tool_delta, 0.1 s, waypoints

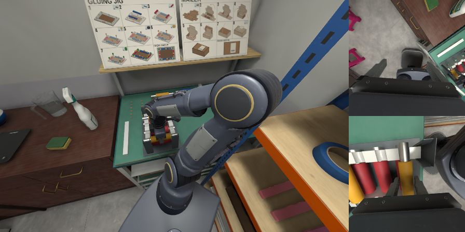R -71 543 322, 0 100 0, 22 0 -98, 41. L -490 247 56, 0 100 0, 53 0 85, 110. Base. Head -58 49. Camera 638, 0 75 66, 100 0 0

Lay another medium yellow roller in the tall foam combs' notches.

R500500480500501500500 L500501499500500500500 B500500500 E501499
